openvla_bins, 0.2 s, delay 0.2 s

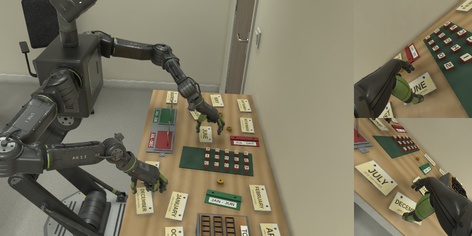R -100 245 1146, -3 83 56, 99 -6 15, 76, tips 15 2 124, 23 93 126, 6 92 125, -10 40 66, -21 39 60. L 139 55 1456, -4 83 55, -100 -4 0, 76, tips 15 -2 125, 23 -93 126, 6 -93 125, -10 -40 66, -21 -39 60. Base. Camera 880, 3 -83 -55

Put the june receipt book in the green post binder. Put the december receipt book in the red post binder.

128 128 128 128 127 128 200 128 128 128 128 128 128 128 128 128 128 128 128 128 128 128 128 128 128 128 128 128 201 128 128 128 128 128 128 128 128 128 128 128 128 128 128 128 128 128 128
